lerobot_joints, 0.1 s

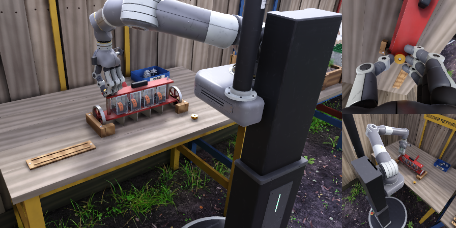R joints -82 73 -73 97 49 86 123, 527 339 181, 0 0 -100, -93 -38 0, 27, tips 0 -24 176, 30 21 178, 0 27 178, -30 21 178. Torso joints 900. Base. Camera -634 756 719, 74 -48 -47, -52 -85 4
{"j1.pos": -82.3, "j2.pos": 72.9, "j3.pos": -73.4, "j4.pos": 96.9, "j5.pos": 49.4, "j6.pos": 85.5, "j7.pos": 123.4, "grip.pos": 18, "thumb_x.pos": 0.0, "thumb_y.pos": -23.8, "thumb_z.pos": 175.8, "index_x.pos": 30.3, "index_y.pos": 21.5, "index_z.pos": 177.5, "middle_x.pos": 0.0, "middle_y.pos": 26.6, "middle_z.pos": 178.0, "ring_x.pos": -30.3, "ring_y.pos": 20.7, "ring_z.pos": 177.7, "t1.pos": 899.9, "forward.pos": 0.0, "left.pos": 0.0, "turn_left.pos": 0.0}

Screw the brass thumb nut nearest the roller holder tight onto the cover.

{"j1.pos": -82.3, "j2.pos": 72.9, "j3.pos": -73.4, "j4.pos": 97.0, "j5.pos": 49.4, "j6.pos": 85.5, "j7.pos": 123.4, "grip.pos": 6, "thumb_x.pos": 0.0, "thumb_y.pos": -0.8, "thumb_z.pos": 164.8, "index_x.pos": 30.3, "index_y.pos": 11.5, "index_z.pos": 173.5, "middle_x.pos": 0.0, "middle_y.pos": 11.6, "middle_z.pos": 174.0, "ring_x.pos": -30.3, "ring_y.pos": 10.7, "ring_z.pos": 173.7, "t1.pos": 899.9, "forward.pos": 0.0, "left.pos": 0.0, "turn_left.pos": 0.0}
